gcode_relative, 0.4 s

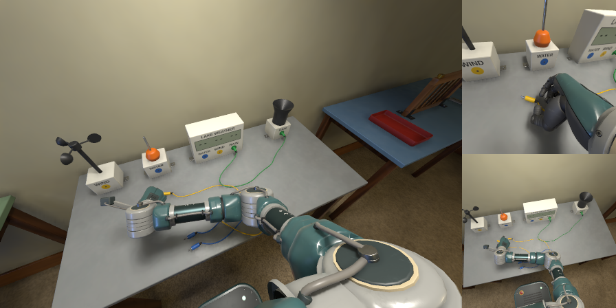R 529 147 35, 30 42 -86, 81 -58 -1, 11, tips 17 29 106, 17 65 108, 6 43 74, -10 40 66, -21 39 60. Base. Head -24 48. Camera 125 -34 647, 61 -27 -74, -41 -91 0

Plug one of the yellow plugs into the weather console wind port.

G91 G1 X17.3 Y8.5 Z-25.7 A0.0 B0.0 C0.0 S2.0
M100 (thumb) 0.7 0.4 1.2
M100 (index) 0.0 -0.6 0.6
M100 (middle) 0.1 -0.1 1.3
M100 (ring) -0.1 -0.8 0.0
M100 (little) -0.4 0.8 -0.2
